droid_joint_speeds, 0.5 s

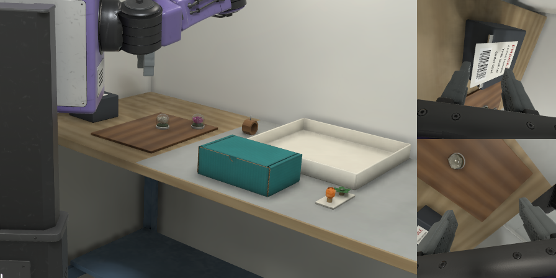R joints 107 46 70 91 -48 -99 -31, 550 -235 213, 0 0 -100, -97 -23 0, 94. L joints 81 18 77 65 -92 -32 -70, 696 -2 103, 53 -47 -71, 53 -47 71, 48. Torso joints 789. Base. Camera -1321 -335 614, 95 -5 -31, -3 -100 5

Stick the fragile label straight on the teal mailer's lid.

[0.00, 0.00, 0.00, 0.00, 0.00, 0.00, 0.00, 0.00, -0.02, -0.05, 0.01, -0.08, 0.05, 0.01, -0.07, 0.49, 0.000, 0.000, 0.000, 0.000]
